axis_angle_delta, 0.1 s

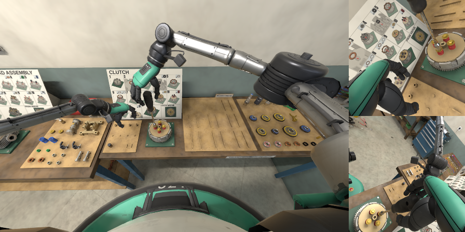R 427 78 275, 0 -1 -100, -49 87 -1, 46, tips 15 16 124, 21 77 126, 4 77 126, -13 78 122, -28 80 109. L 446 215 113, -2 0 -100, -80 60 1, 60, tips 15 -9 124, 23 -84 126, 6 -84 125, -10 -41 66, -21 -39 59. Base. Head -3 51. Camera 80 -5 596, 62 -3 -78, -5 -100 0

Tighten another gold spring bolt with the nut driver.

right position: 0.1 0.0 0.0; rotation: 0.00 0.02 1.00 30.6; gripper: 4.0; thumb: 0.0 0.6 0.0; index: 0.0 -0.5 0.0; middle: 0.0 -0.3 -0.1; ring: 0.0 -0.6 0.0; little: 0.0 -0.5 0.0
left position: 0.0 0.1 0.0; rotation: -0.98 0.20 -0.06 0.1; gripper: 6.0; thumb: 0.0 0.0 0.0; index: 0.0 0.0 0.0; middle: 0.0 0.0 0.0; ring: 0.0 0.0 0.0; little: 0.0 0.0 0.0
base: 0.0 0.0 0.0
head: -0.1 -0.1
